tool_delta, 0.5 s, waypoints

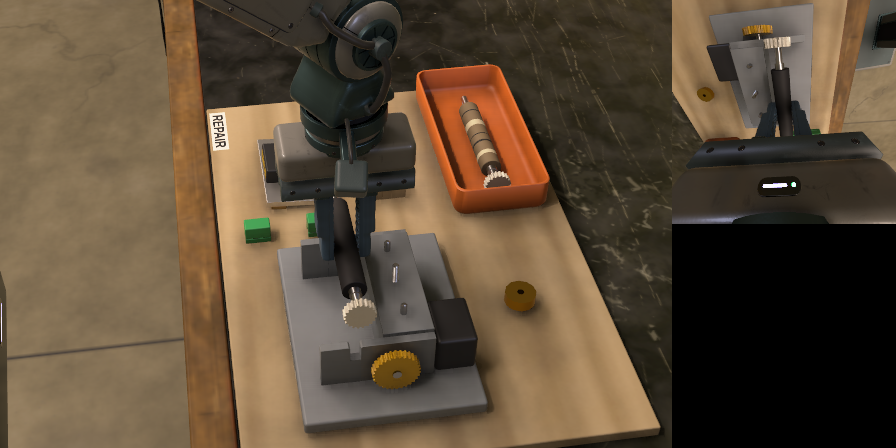R 5 668 712, 1 100 0, -99 1 -15, 21. Base. Camera 784, 0 67 74, 100 0 0

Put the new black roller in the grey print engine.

R518505525500500500479 B500500500
